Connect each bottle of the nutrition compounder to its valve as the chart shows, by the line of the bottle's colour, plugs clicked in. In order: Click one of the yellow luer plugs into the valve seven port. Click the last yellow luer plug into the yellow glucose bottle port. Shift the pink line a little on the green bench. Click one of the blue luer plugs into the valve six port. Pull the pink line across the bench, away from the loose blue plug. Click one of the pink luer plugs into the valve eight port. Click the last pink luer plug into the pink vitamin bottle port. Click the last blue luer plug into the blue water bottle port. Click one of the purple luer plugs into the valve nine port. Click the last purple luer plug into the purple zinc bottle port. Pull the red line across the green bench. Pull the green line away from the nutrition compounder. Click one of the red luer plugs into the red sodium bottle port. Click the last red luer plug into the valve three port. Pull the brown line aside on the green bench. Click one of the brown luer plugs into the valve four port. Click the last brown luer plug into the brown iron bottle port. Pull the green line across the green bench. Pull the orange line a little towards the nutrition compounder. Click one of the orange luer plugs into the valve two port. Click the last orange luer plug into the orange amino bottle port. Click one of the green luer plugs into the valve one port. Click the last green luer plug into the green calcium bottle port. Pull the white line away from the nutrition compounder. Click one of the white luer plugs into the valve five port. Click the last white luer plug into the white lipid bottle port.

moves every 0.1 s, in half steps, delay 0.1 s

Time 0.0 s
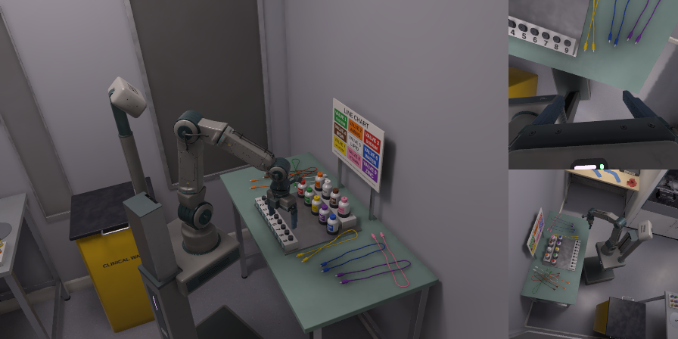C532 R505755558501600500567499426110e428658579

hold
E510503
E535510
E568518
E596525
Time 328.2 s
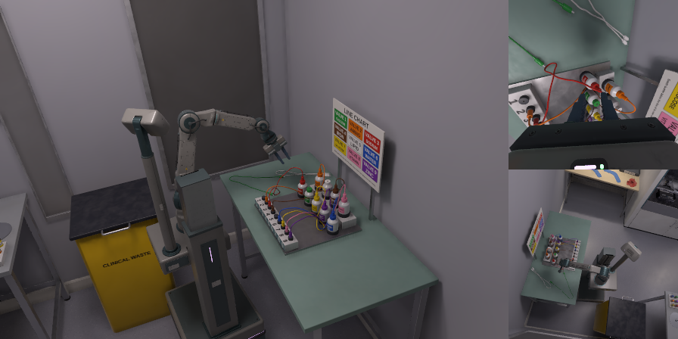C532 R516775701550586492582456535028e404701685

R422568520468478494500
R425566517467480496500
R431564515466482499500
R438560510465482501500
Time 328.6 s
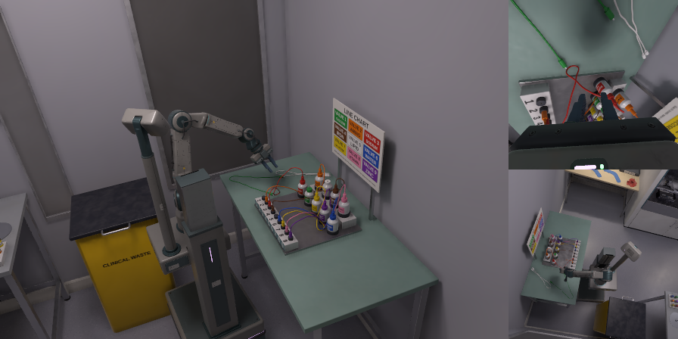C532 R500789705556581481573463557028e393701690

R443556507465482503500
R451548504465482503500
R459542503466482505500
R470536504468484506500
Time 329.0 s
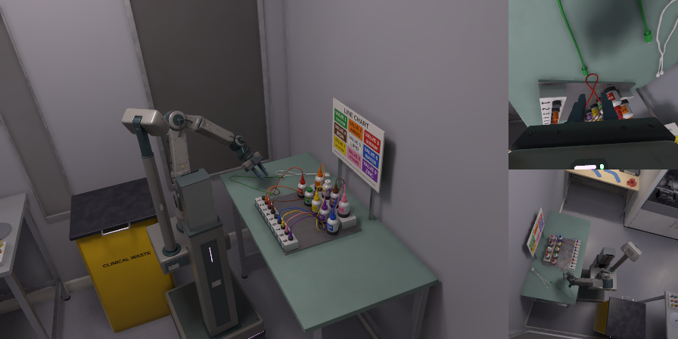C532 R488801707558575469565480573028e384707702

R480528503471486508500
R489526499479490507500
R496530499
R499532498
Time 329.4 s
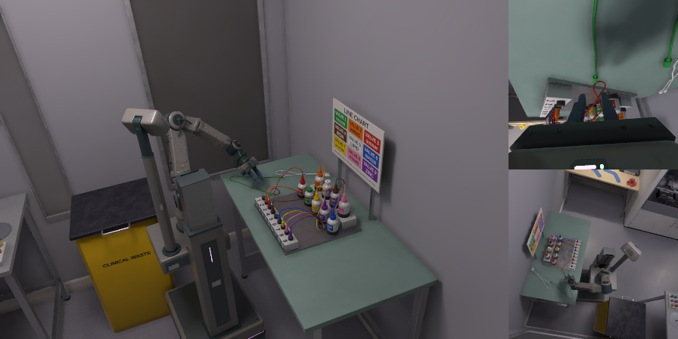C532 R483808708558571460557500582028e382712712

R498524501500500500500
R498514501
hold
hold
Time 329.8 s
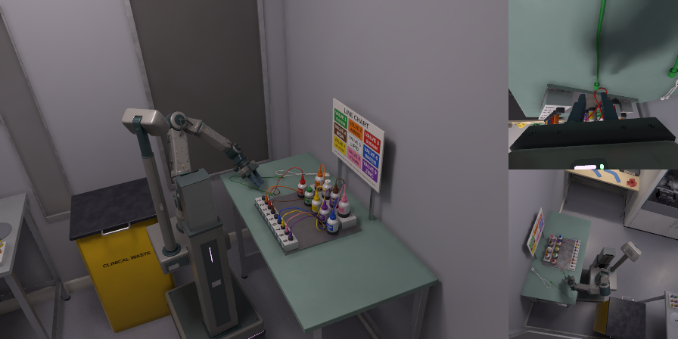C532 R483812708558571460557500582028e383714715

hold
R518512492500504500500
R535524484500508500500
R544532481500508500500
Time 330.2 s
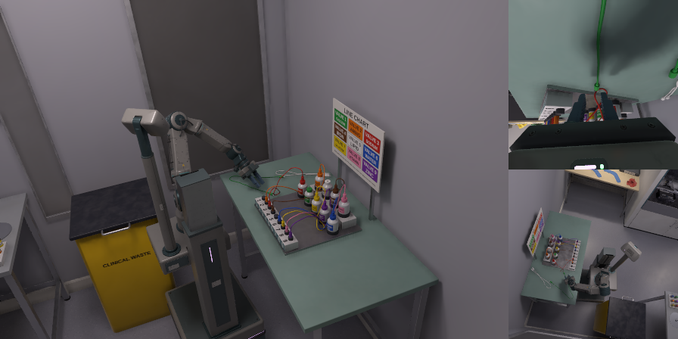C532 R485814706557571458559500581028e386716718

R540528480500508500500
R533524485500506500500
R525522487500504500500
R515522493
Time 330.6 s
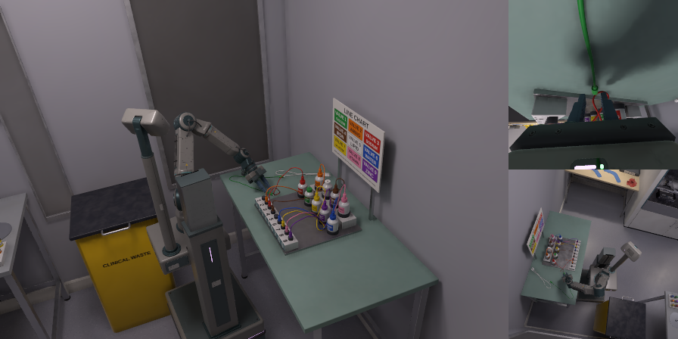C532 R492819703555571456563500578028e393720723

R507522496
R504518499
R502512499500500500488
R500506500
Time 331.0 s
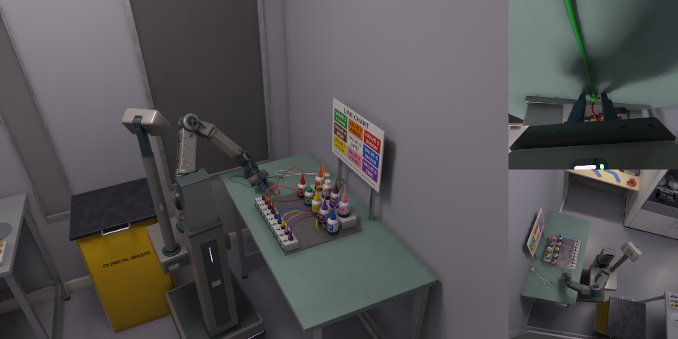C532 R494824702555570455563500577028e396723726

hold
hold
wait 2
R499504498501500502484
R499502498
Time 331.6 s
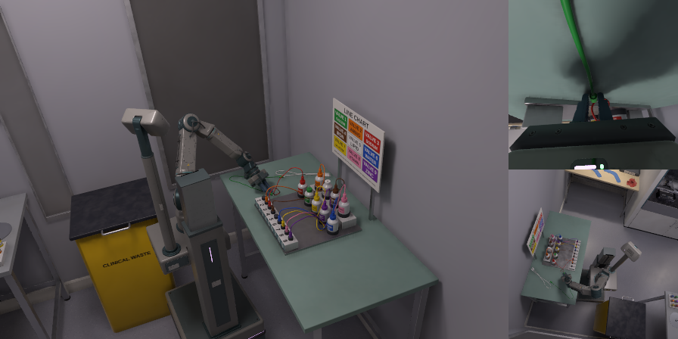C532 R494824702555570455563500577016e396724727

hold
hold
R499502498500500500500
hold
hold
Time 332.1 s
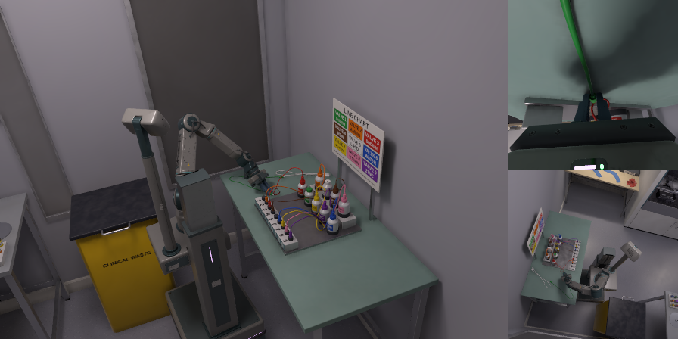C532 R494824702555571455563500578012e396723726

R498482501504506501500
R496460501513512500500e497464461
R493442504521520499500e493448441
R488436508525526500500e492448433
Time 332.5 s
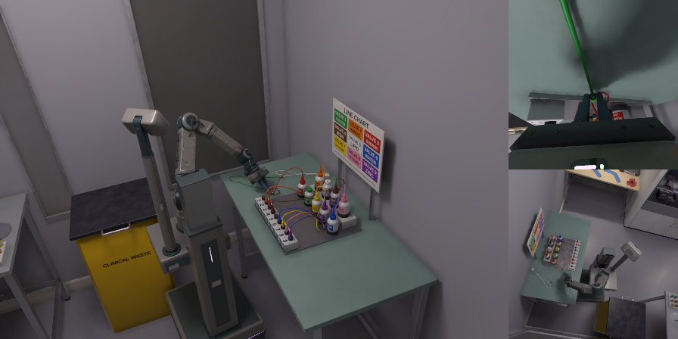C532 R494818702553573457567495574012e396720722

R485438511527530497500
R480442511526530495500
R477450508523532494500
R479454505523534492500
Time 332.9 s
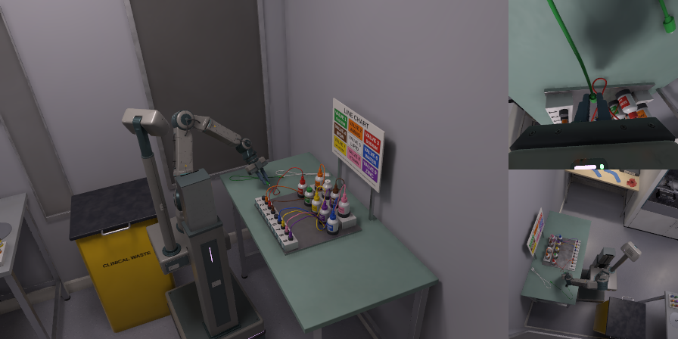C532 R490806704546580461581481556012e393710709

R478460503520534491500
R477464499520534489500
R478470497519534487500
R477474495519534487500
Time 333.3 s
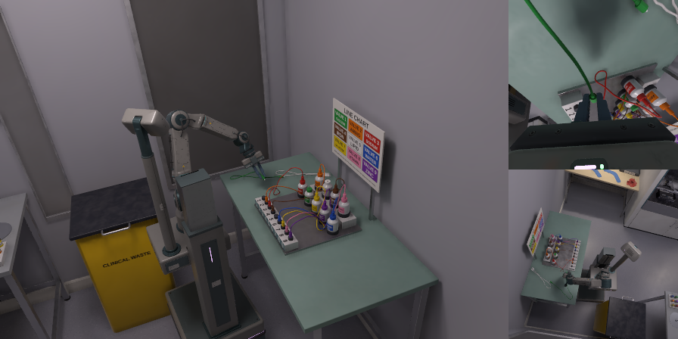C532 R485798705542583463590468531012e388706702

R478476493518534485500
R479478488518534483500
R481482487517532482500e460504501
R483486487517532482500e458508506
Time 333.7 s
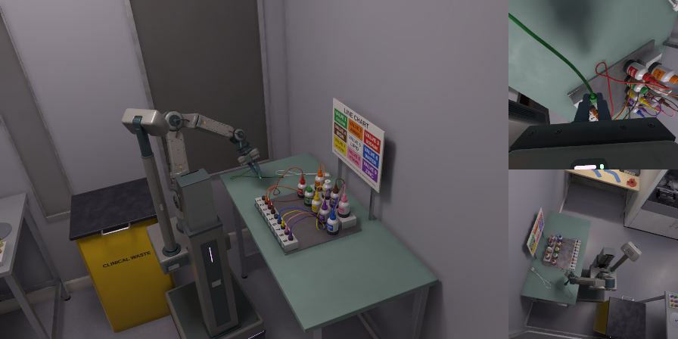C532 R481793703543583464589455504012e382705699

R484488484517532482500e459510510
R485490482519532481500e459512510
R487490481519530481500
R489494480519530481500
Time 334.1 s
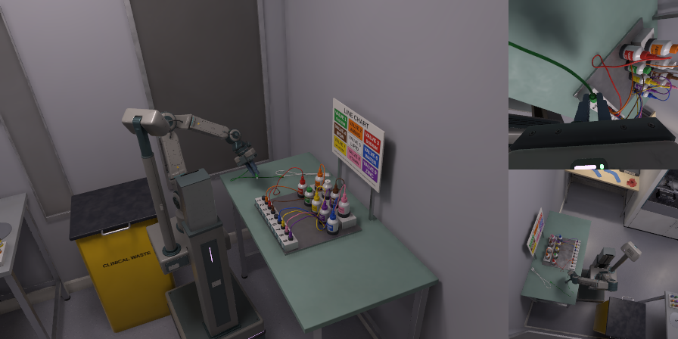C532 R478790700546581465580445478012e373707700

R490496478519530481500
R491496480518530479500
R492498477518530479500
R495500479518530479500
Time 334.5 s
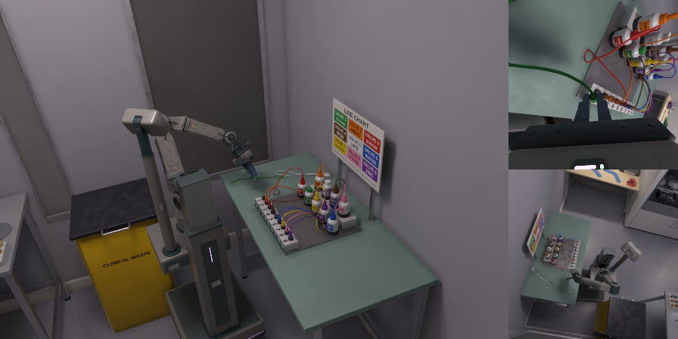C532 R476789695550579465565439454012e366710703

R497502478521530480500
R497502478521528480500
R497502478521528480500
R499504479523528480500
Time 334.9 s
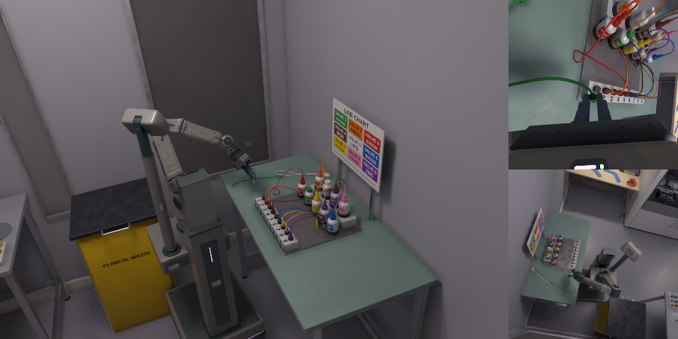C532 R475790690555576466541440431012e360715707

R502504480523528480500
R501506478523528482500
R502506480523528482500
R504508480523528482500
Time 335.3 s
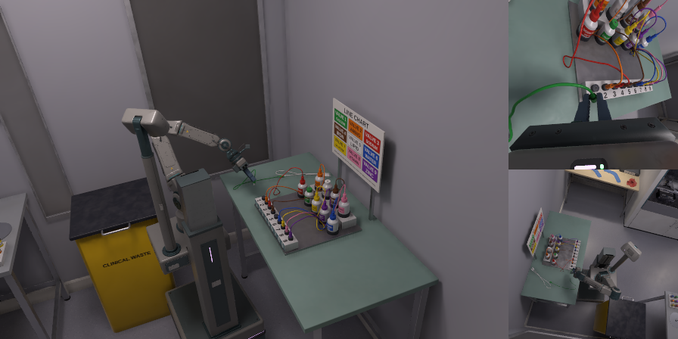C532 R475791686558574467520447417012e358717710

R505508484523528482500
R505510484526528483500
R505510484526526483500
R507510483526526483500
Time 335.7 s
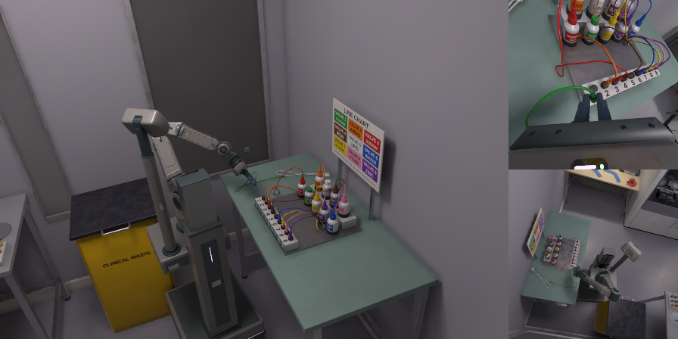C532 R476793683561572468497462407012e358720713

R508510487526528485500
R509512489526528485500
R509514489526528485500
R509514489525526487500
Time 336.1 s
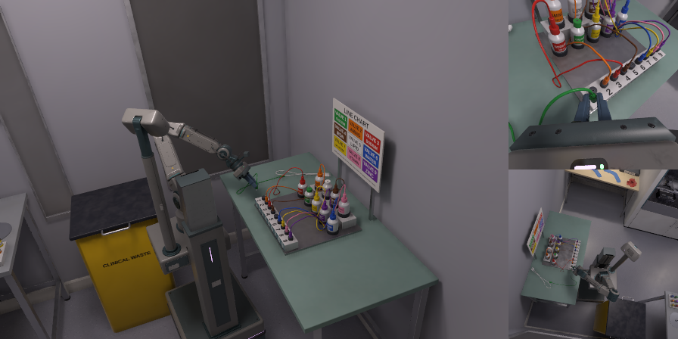C532 R478795680563571469475482405012e360720715

R510514492523524488500
R515514493520520491500
R529516486513512494500
R544516479
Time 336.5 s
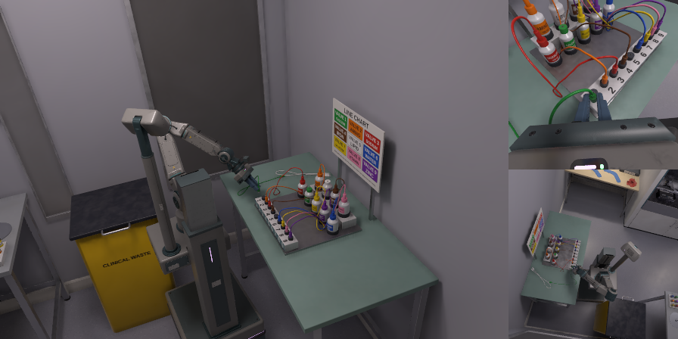C532 R480798678564571470459499409012e364719716

R535510484
R515502495
R500498500500500500500
R500500500
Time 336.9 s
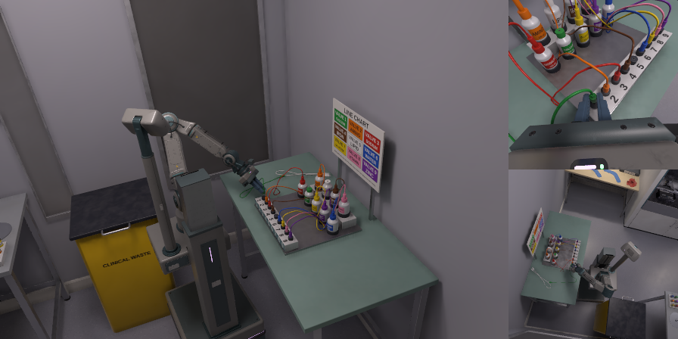C532 R486800675564571470458500409012e374715714

hold
hold
hold
hold
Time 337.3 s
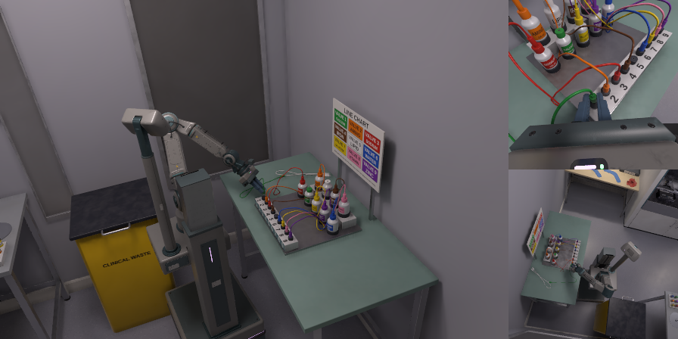C532 R486800675564571470458500409012e374715714

hold
hold
R498506501
R496510501
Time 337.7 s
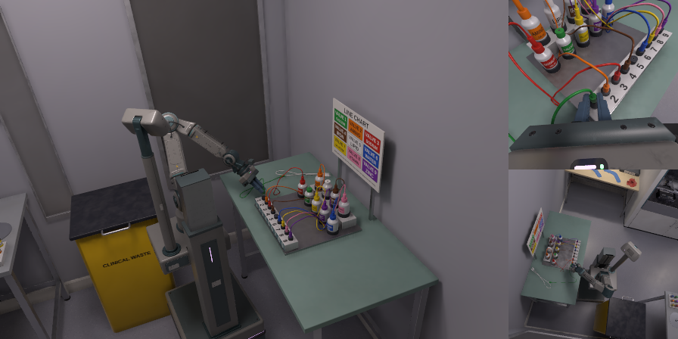C532 R486800675564571470458500409012e374715714

R498514501
R500514500
R500518500
R500518500
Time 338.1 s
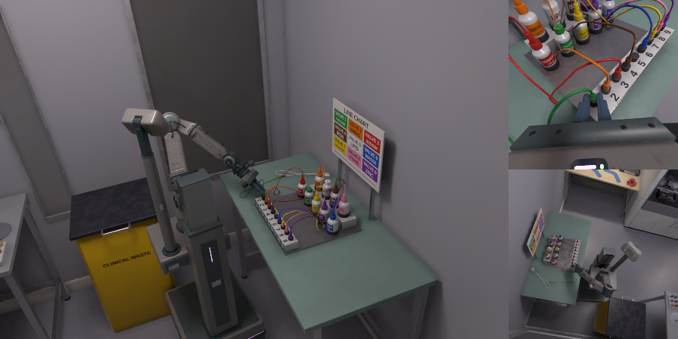C532 R486803676564571470458500409012e376715714

R500514500
hold
hold
R500518500
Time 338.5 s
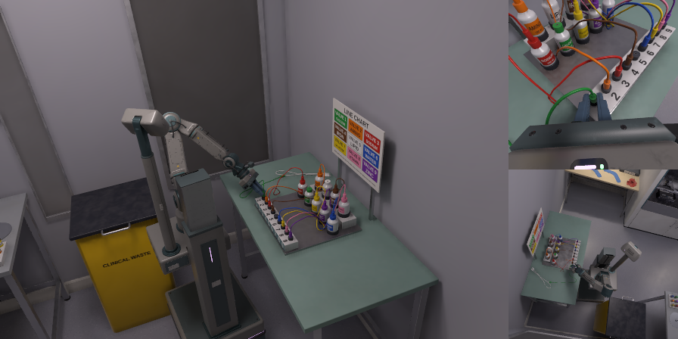C532 R486804676565570470458500409012e377715714

R498526501
hold
R498516501
hold
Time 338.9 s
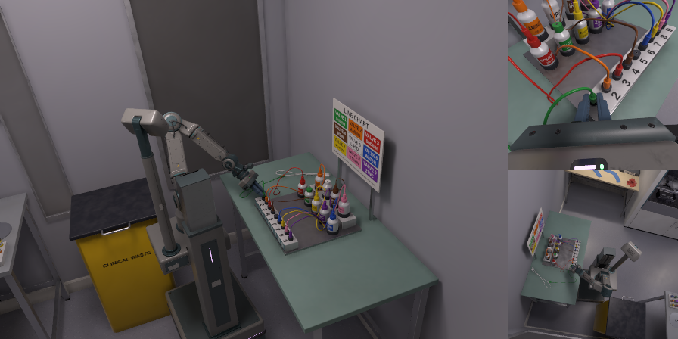C532 R486805676566569470458501409012e378715715

hold
R500508500
R500500500
R498498501
hold
R498498501
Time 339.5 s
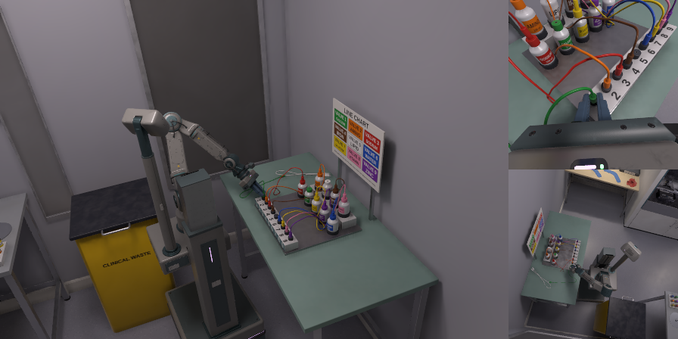C532 R486805676564571470458500409012e378714714

hold
R498498501500500500516
hold
hold
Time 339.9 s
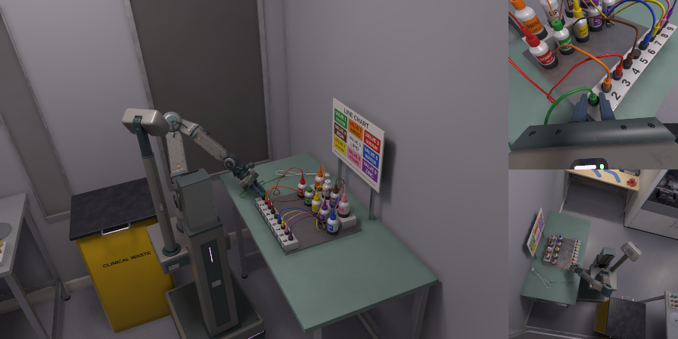C532 R486805676564571470458500409028e378714714

hold
R500498500
R492490503
R482480508
R467466515
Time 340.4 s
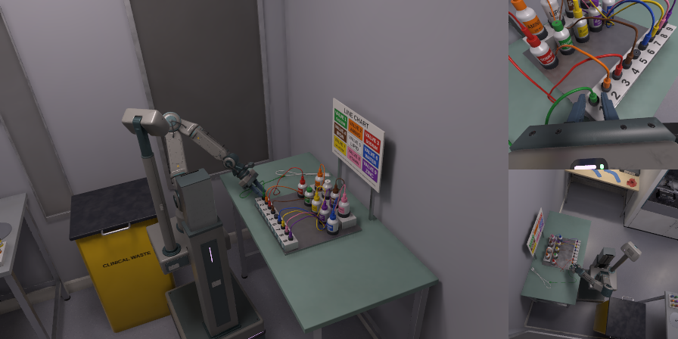C532 R485804676564571471458500409028e374716715

R460456518503502501497
R467460515510512503500
R482472510517522507500
R492482509520528510500
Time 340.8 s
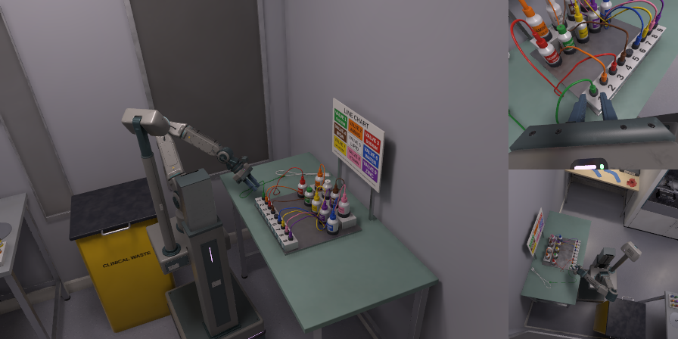C532 R477796679562573471453504412025e361722718

R492482509522532509500
R492482509524532509500
R493482511524532509500
R496484512524532509500
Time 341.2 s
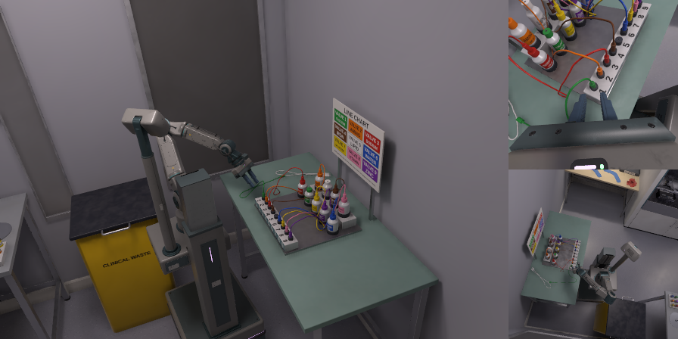C532 R476793681552580471437512423025e363725722

R497486516523532507500
R499488517523532507500
R499488517523532507500
R503490520523532505500
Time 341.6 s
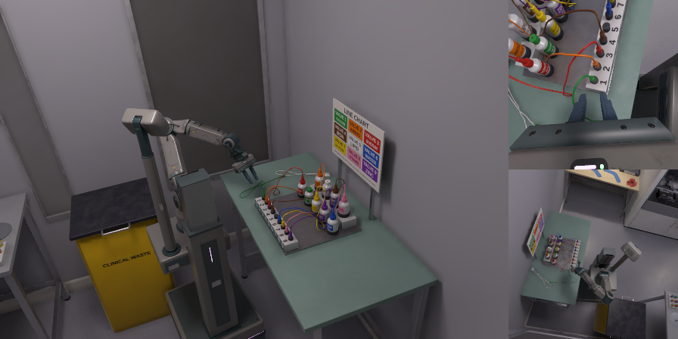C532 R475790684541588474421520443025e368726725

R503492522523532505500e529508516
R506496525523532505500
R508496531522534503500
R512500534524534502500
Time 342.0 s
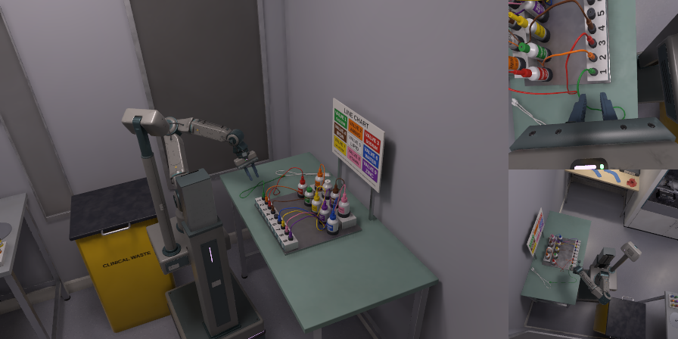C532 R476788689532593481409525466025e373727728

R513502540523532501500
R519506542525532498500
R521510550524532496500
R524516553524532496500
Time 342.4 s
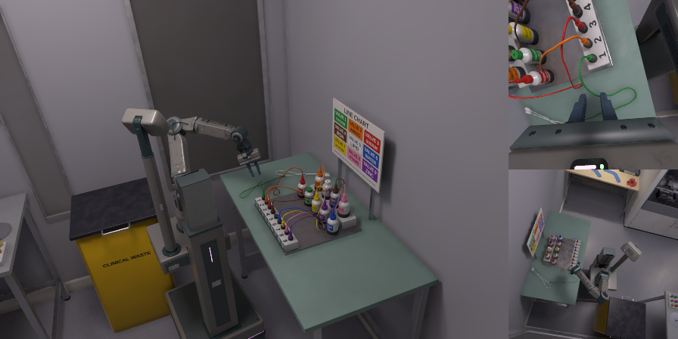C532 R479788697528595489404528493025e378729730

R528520558525530494500
R529522560527530491500
R529522562526530489500
R529522560525528487500
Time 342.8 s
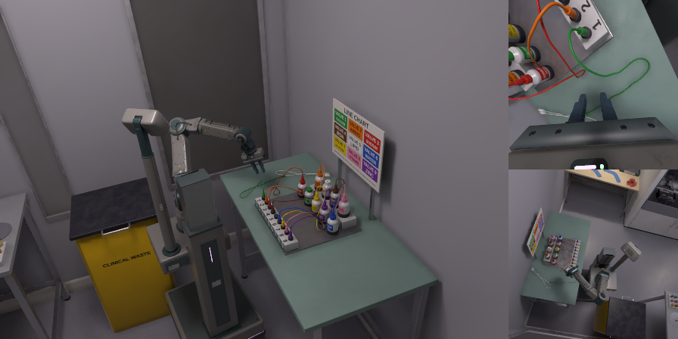C532 R484792708531595500407531520025e381732733

R530524557525528487500e501528521
R527522554526528489500
R526520550526530489500
R520516546526530489500
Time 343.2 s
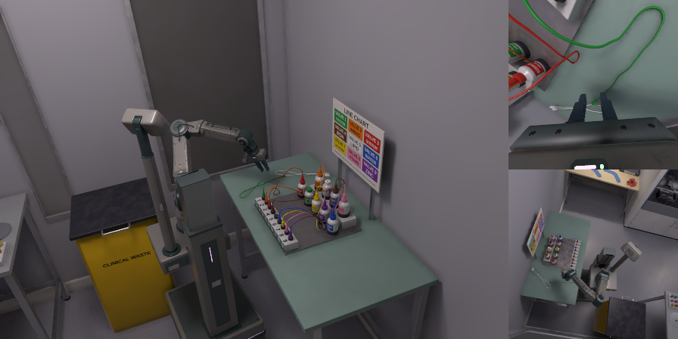C532 R491798722541591510418531547025e382738738

R519514542526530489500
R517512538526528489500
R515510533526530489500
R512508530525530492500e486526513
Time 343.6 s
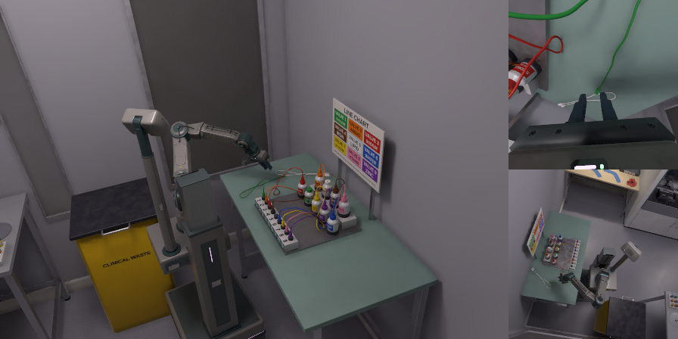C532 R495800730549586516430527567025e380742740

R512506528525530492500e486528515
R513508525525530492500
R510506522525530492500
R509508520525530492500
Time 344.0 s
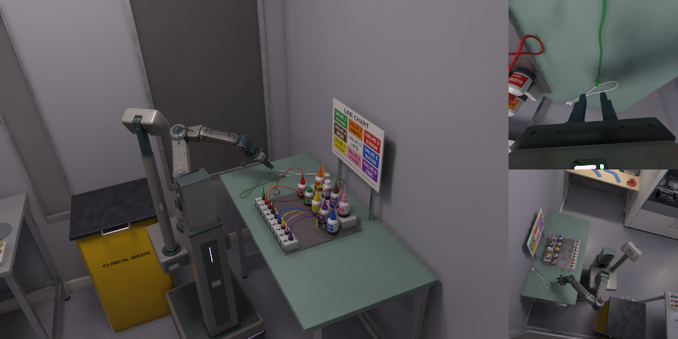C532 R497802735558579519449517584025e377747743

R508510516525530492500
R506520511521528493500
R503528508517524494500e487532511
R502534506509514497500e494534513
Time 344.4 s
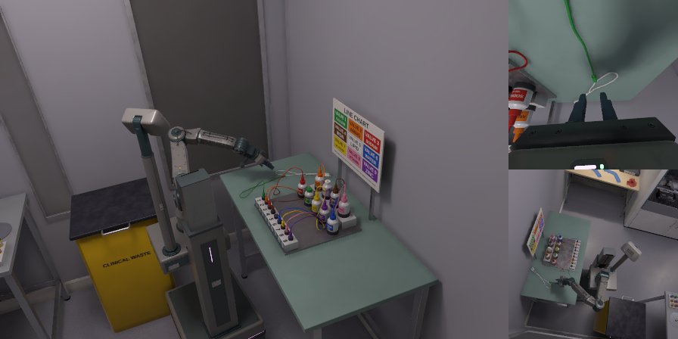C532 R499805739566572519468504595025e374751745

R501536502e502528512
R502528499
R499518498
R500508500
